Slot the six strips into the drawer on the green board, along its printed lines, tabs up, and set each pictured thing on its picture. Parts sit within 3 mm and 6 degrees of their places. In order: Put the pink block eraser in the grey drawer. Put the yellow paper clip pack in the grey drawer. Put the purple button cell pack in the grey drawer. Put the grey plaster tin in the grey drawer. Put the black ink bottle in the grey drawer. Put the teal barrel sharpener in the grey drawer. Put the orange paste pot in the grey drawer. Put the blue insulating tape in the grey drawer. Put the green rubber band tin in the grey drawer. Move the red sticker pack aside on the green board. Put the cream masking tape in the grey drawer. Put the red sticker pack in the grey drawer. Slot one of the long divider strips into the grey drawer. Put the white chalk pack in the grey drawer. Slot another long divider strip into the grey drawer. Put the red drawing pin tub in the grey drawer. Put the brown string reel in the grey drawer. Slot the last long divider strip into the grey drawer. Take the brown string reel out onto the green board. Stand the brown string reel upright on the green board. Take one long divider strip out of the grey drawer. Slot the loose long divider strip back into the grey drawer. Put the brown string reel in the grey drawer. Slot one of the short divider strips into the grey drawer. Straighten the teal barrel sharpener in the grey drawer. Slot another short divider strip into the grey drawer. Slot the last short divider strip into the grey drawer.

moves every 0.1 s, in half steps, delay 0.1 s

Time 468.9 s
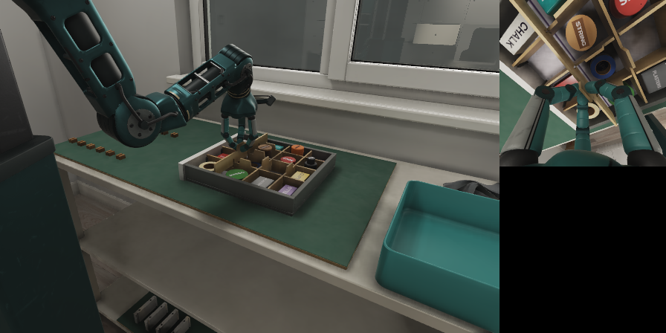C526 R493584449499600504487504401000t500491649i511506650m497502650e446544385

R500520500
R500520500
R500518500
R500512500
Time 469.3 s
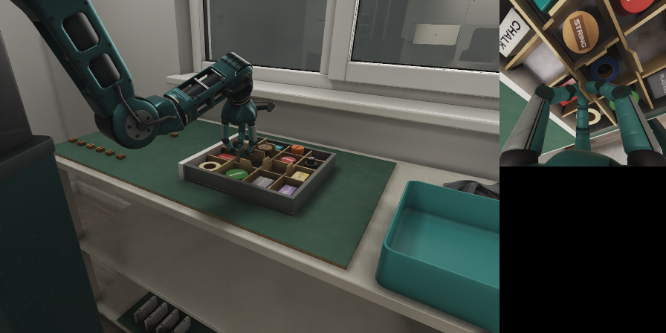C526 R493588449499600504487504401000t500491649i511506650m497502650e445544384

R500506500
hold
hold
R500502500
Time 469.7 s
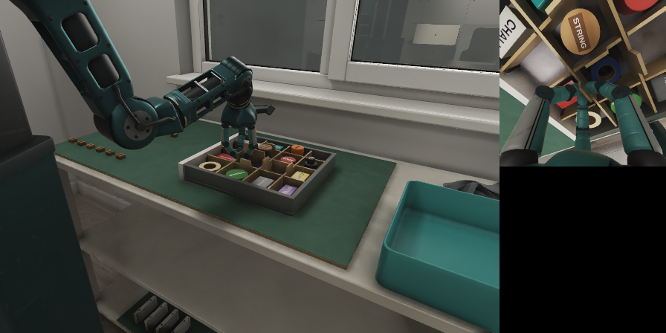C526 R493589449499600504487504401000t500491649i511506650m497502650e445544384

R500504500
hold
R500504500
hold
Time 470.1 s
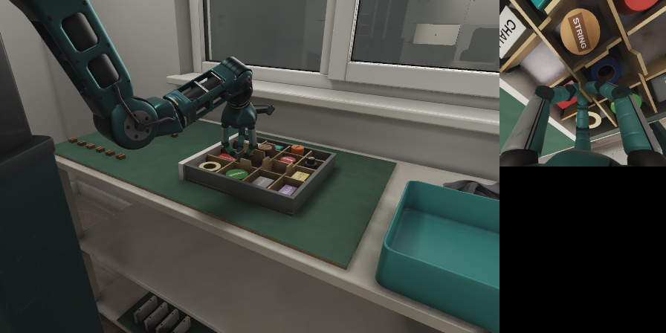C526 R493589450499600504487504401001t500491649i511506650m496502650e445544384

hold
Rt500512493i481489487m518490486
Rt500504498i489494494m507496494
Rt500495502i500500501m494504501
Rt500492503i503502502m489506503
Ri504502503m488507504
R500502500t500496502m491505503
R500496500i501501501m497502501
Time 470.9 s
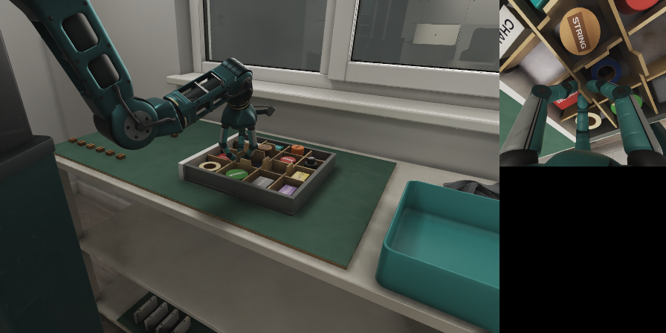C526 R493590449499600504487504401017t500483652i514508653m485509653e445544384

R500490500
R500478500m501499500
R500464500
R500456500
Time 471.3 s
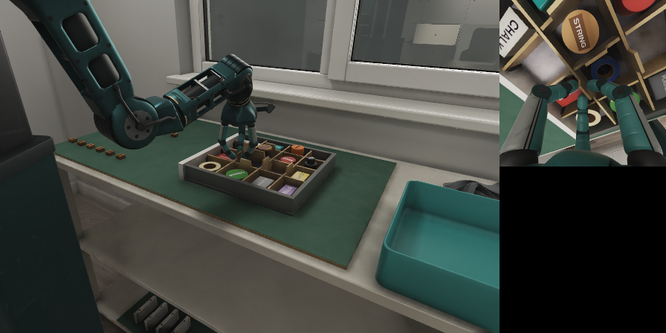C526 R493586449499600504487504401018t500483653i515508653m485509653e446544384

R500454500
R500460500
R500470500
R500484500
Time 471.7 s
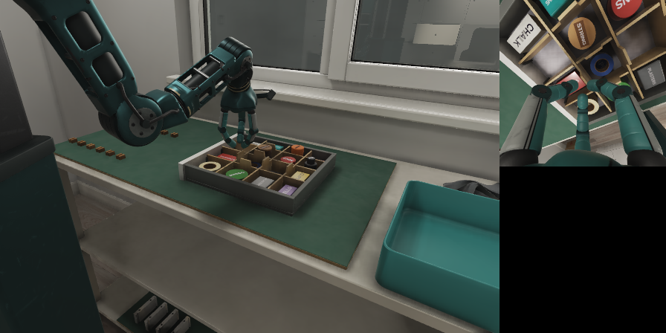C526 R493578449499600504487504401017t500483653i515508653m485508653e447543386

R500494500
hold
hold
hold
R498488498502500498500t500496500i504502500m496502500
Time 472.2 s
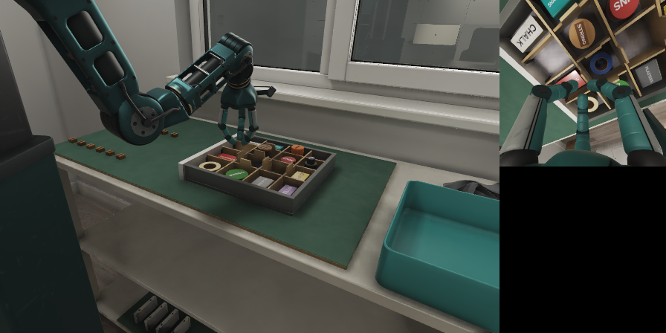C526 R493577449499600504487504401017t500483653i515509653m485508653e447543386

R495476495504500497500t500490500i509505500m491505500
R490456489507500495500t500485500i513508500m487508500
R488440486509500493500t500483500i515509500m485509500
R485428484511500490500
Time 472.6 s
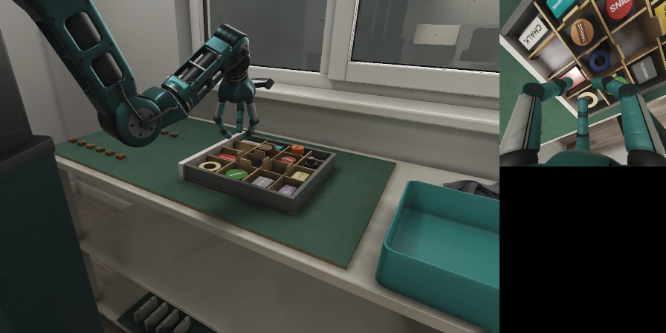C526 R491569448503600509488509401046t500468653i527515653m473515653e446544384

R485426482511500490500
R487426482511500490500
R487424484513500490500
R487426484513500492500
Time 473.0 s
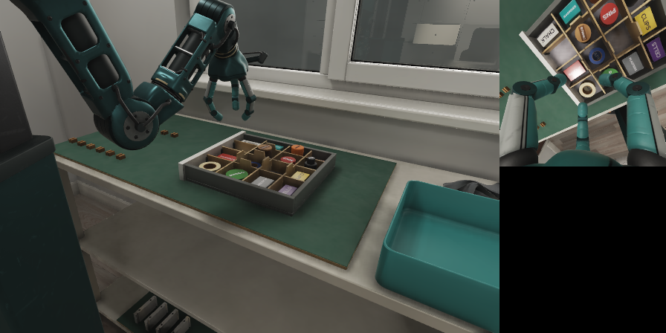C526 R489553444510598517489519402059t500462653i533519653m467519653e446544383

R488432486511500492500
R490448489507500495500
R493466493503500495500
R497484496
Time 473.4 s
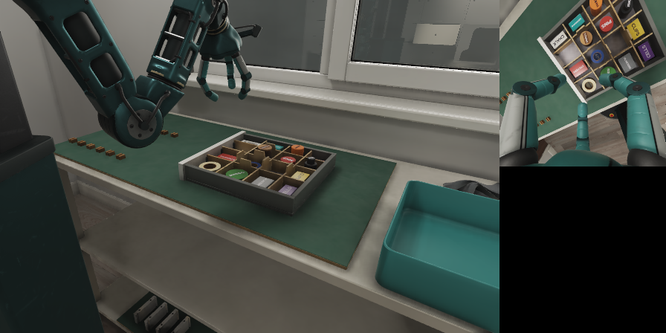C526 R487542442515596523490525404059t500462653i533519653m467519653e447544384

hold
R500500500
hold
hold
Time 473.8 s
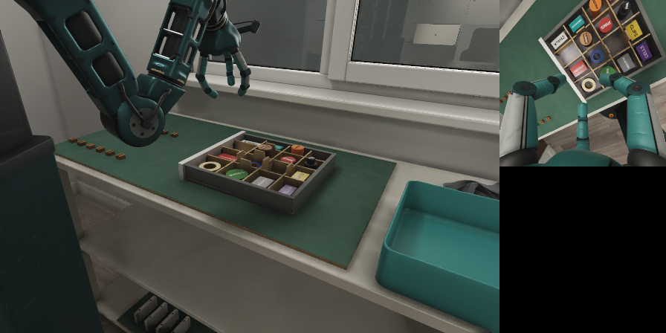C526 R487541442515596523490525404059t500462653i533519653m467519653e448543385

hold
hold
hold
hold
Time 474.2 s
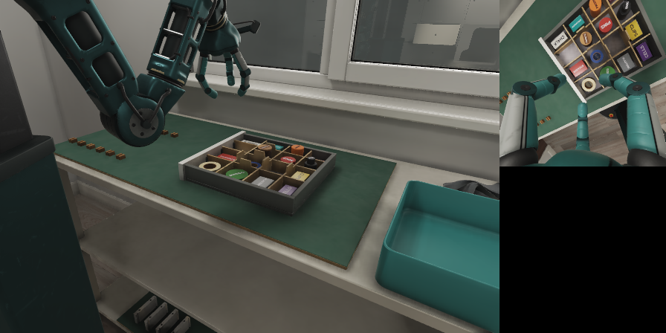C526 R487541442515596523490525404059t500462653i533519653m467519653e448543385

hold
hold
hold
hold
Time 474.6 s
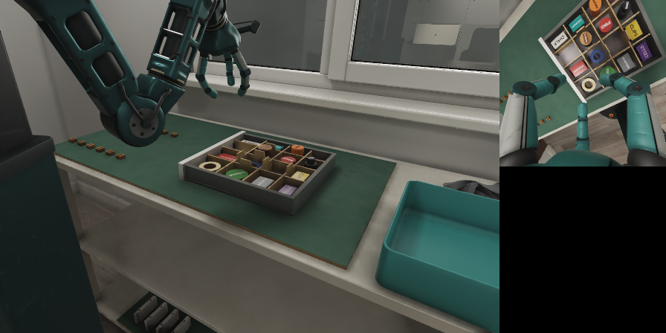C526 R487541442515596523490525404059t500462653i533519653m467519653e448543385

done
